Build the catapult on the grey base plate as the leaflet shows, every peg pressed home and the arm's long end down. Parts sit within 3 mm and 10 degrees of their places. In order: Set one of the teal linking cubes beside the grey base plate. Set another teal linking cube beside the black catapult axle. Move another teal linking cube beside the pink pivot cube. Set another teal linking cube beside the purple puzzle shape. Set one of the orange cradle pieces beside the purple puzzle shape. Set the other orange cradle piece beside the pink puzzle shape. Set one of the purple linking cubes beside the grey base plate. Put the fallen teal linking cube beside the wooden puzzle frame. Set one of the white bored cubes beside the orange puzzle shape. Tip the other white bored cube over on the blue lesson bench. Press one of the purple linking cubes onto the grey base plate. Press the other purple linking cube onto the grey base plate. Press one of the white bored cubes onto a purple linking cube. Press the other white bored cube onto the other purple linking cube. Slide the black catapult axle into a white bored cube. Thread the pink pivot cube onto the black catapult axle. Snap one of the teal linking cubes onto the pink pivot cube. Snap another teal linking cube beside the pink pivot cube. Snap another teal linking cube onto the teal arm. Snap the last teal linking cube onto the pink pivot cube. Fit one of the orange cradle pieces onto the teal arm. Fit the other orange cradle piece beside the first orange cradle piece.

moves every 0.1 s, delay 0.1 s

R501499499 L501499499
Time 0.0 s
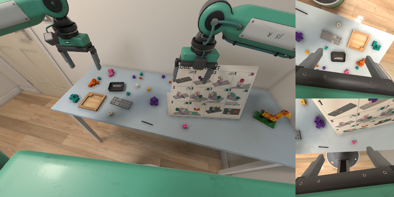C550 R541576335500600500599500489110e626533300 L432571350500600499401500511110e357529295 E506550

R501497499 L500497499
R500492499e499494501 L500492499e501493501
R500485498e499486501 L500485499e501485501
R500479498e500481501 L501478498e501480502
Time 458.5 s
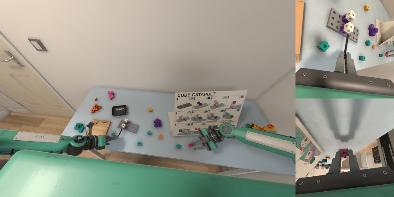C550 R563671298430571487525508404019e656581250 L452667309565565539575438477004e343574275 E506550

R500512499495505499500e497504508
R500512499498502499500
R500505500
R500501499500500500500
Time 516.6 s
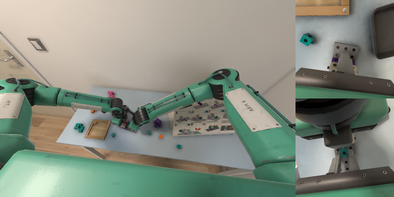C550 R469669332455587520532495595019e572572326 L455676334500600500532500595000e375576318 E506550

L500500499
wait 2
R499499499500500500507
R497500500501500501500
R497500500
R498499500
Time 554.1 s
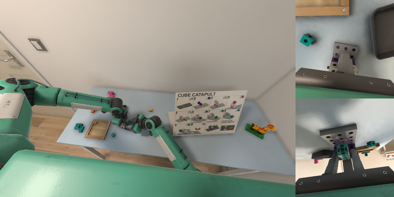C550 R464670332423559526468500405032e559657245 L455676335500600500532500595000e375576318 E506550

hold
R501499500
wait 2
R501499499500500500468
hold
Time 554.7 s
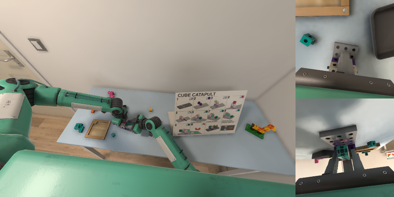C550 R464670332423558527467500406032e559657244 L455676335500600500532500595000e375576318 E506550

hold
hold
hold
hold
L498496500
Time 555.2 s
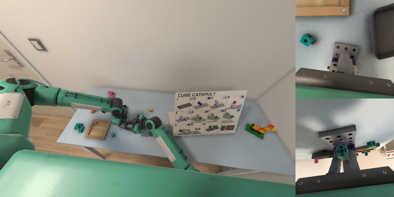C550 R464670332423558526467500405019e559657244 L455676335500600500532500595000e375576318 E506550

L495492501
L493484501
L493478501
L495475501
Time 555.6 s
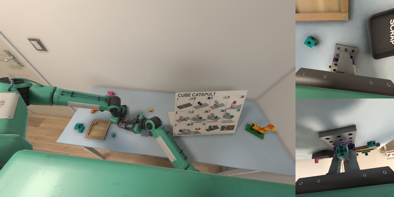C550 R464670332423558527467500406019e559657243 L453672335500600500532500595000e373574316 E506550

L498476500
L499485499
L501494499
hold
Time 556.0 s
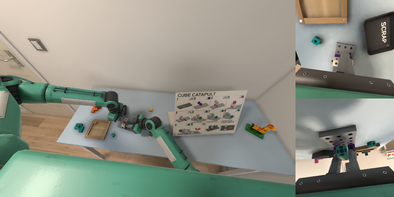C550 R464670332423558527467500406019e559657244 L452664336500600500532500595000e369570314 E506550

hold
hold
R500499499500500499500
R500498499499500497500
R501498499499499497500
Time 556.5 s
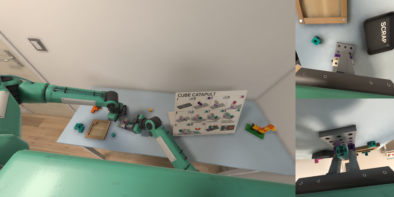C550 R464670332424559527467500406019e559657244 L452664336500600500532500595000e370570314 E506550

R501499499499500497500
R501499499499500497500
R501498498499500497500
hold
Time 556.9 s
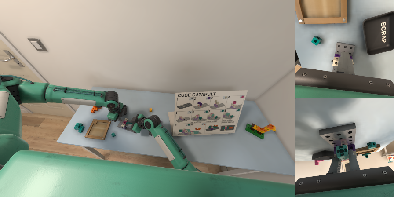C550 R464670332427563525467500405019e558656245 L452664336500600500532500595000e370570314 E506550

R500499499500500499500
hold
hold
hold
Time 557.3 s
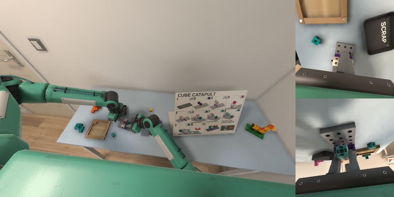C550 R464670332428565525467500405019e557656246 L452664336500600500532500595000e370570314 E506550

L498490495502495498532
L496481489504488496500
L492479483505480493500
L490484479506474491500
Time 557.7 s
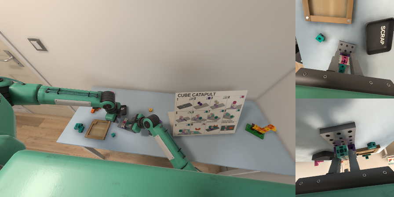C550 R464670332428565525467500405019e557656246 L450659333504600504520495598032e366569311 E506550

L489492476506471489500e470500463
L489498475505471487500
L488504476503471486500
L488509476502471486500
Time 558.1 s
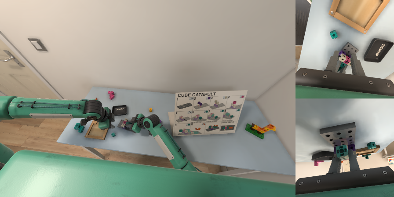C550 R464670332428565525467500405019e557656246 L445656323517597516475489596032e353569295 E506550

L489516476502472486500
L490521478501475486500
L492521484501481488500
L495519489500487492500
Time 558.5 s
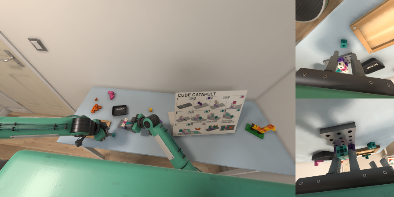C550 R464670333428565525467500405019e558656246 L440664314528592527438496579032e345572278 E506550

L498512494500494496500
hold
hold
R501499499
